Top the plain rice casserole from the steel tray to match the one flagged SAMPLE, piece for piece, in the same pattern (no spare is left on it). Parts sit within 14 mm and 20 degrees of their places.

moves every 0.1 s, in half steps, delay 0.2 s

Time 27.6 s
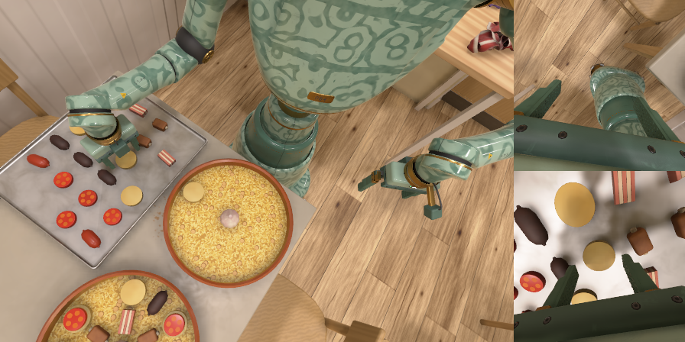C568 R437684324500600500570500572067e482636380 L605660300500600500401500512110e672605328

hold
hold
R500516500e519504486
R502530499e532506474
R504530499e529504477
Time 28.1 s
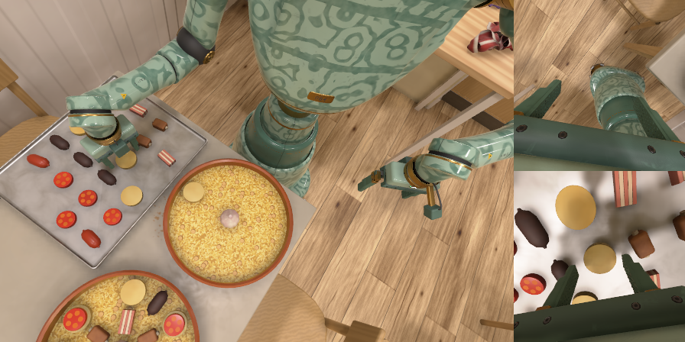C568 R436685324500600500570500572067e484636379 L605660300500600500401500512110e672604328

R502522499500498500500e515502487
R500512500
hold
hold
R501500502500500500482
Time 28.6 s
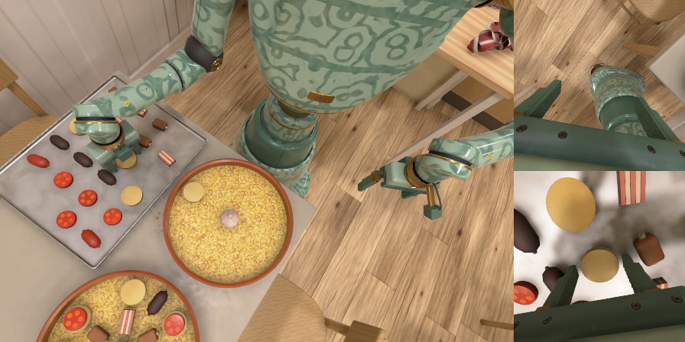C568 R437690324500600500569500572067e488637375 L605660300500600500401500512110e672605328

R501500502
hold
hold
hold
Re477496521
R498498501e452492541
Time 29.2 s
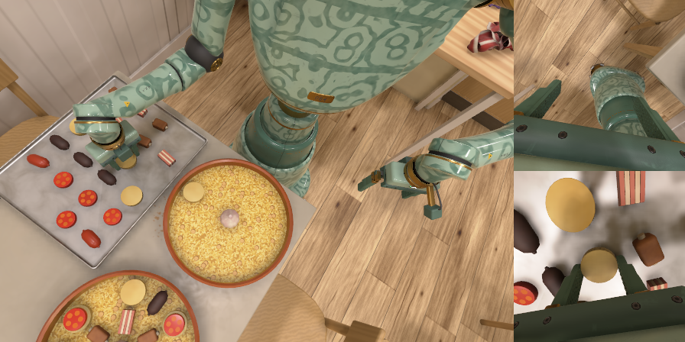C568 R437690324500600500569500572051e488637375 L605660300500600500401500512110e672604328

Re441486547
R500498500500502500500e440482543
R501478502e446480537
R502448501e454482528
R521430487
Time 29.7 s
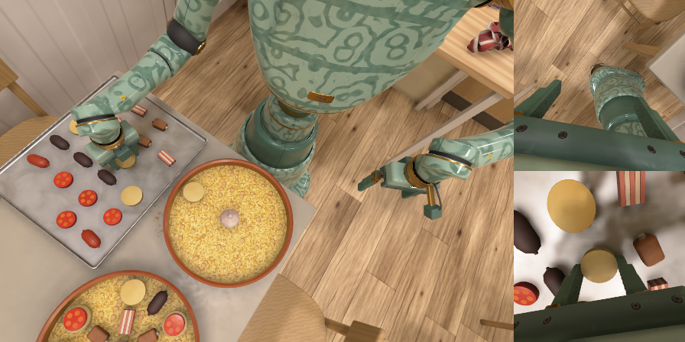C568 R437689324499600501570500572051e474633386 L605660300500600500401500512110e672605328

R550430471
R574442455
R589456447e491500469
R596466443e496502459
R596474443e504504451
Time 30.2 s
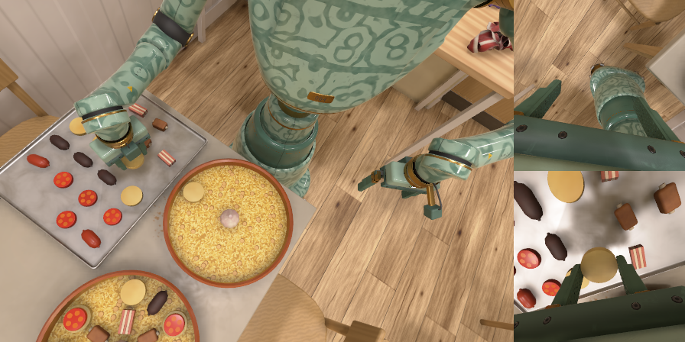C568 R448674317499600500570500572051e469631386 L605660300500600500401500512110e672605328

R598478442e512506442
R600482442e517506439
R600484442
R600486442
R600488442
